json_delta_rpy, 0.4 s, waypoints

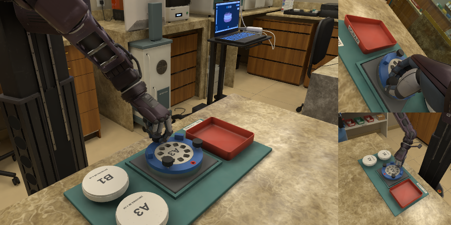R 446 -153 66, -2 0 -100, 100 -1 -2, 17, tips 15 24 104, 20 53 105, 5 54 105, -8 34 48, -18 34 43. Base. Camera 699 -678 427, -34 82 -45, 92 39 0

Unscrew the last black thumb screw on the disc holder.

{"arm": {"position": {"x": 0.8, "y": -2.3, "z": 0.3}, "rotation": {"roll": -0.4, "pitch": -0.1, "yaw": 44.9}, "grip": 0.02, "thumb": {"thumb_x": -1.0, "thumb_y": 28.3, "thumb_z": -11.9}, "index": {"index_x": -1.9, "index_y": -11.6, "index_z": -3.4}, "middle": {"middle_x": 0.1, "middle_y": -12.6, "middle_z": -5.5}, "ring": {"ring_x": -1.0, "ring_y": 0.9, "ring_z": -0.9}, "little": {"little_x": 0.2, "little_y": 0.5, "little_z": -0.6}}, "base": {"forward": -0.1, "left": 0.3, "turn_left": 0.0}}
